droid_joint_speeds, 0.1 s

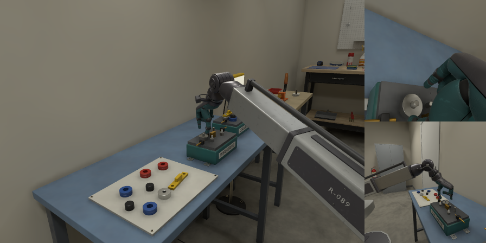R joints 5 109 216 -3 -72 4, 816 -62 920, 0 0 -100, 99 -16 0, 28, tips 15 15 122, 15 81 123, 6 35 83, -8 30 74, -18 31 66. Torso joints 390. Base. Camera 53 509 1255, 81 -50 -31, -53 -85 -2

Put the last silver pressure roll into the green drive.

[-0.19, 0.18, -0.053, -0.12, -0.19, 0.17, 0.69, 0.000, 0.000, 0.000, 0.000, 0.000, 0.000, 0.000, 0.000, 0.000, 0.000, 0.003, 0.010, 0.000, 0.000, 0.000, -0.001, 0.000, 0.000, 0.00]
